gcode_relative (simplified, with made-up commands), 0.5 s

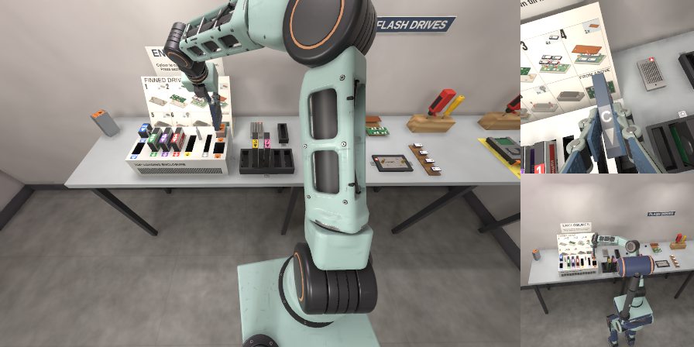R 667 201 292, 55 -9 -83, -15 -99 0, 17. Base. Head -9 53. Camera -6 124 688, 60 -9 -79, -15 -99 0

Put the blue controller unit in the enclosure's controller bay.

G91 G1 X-38.6 Y55.9 Z-37.8 A0.3 B0.7 C-0.1 S0.0
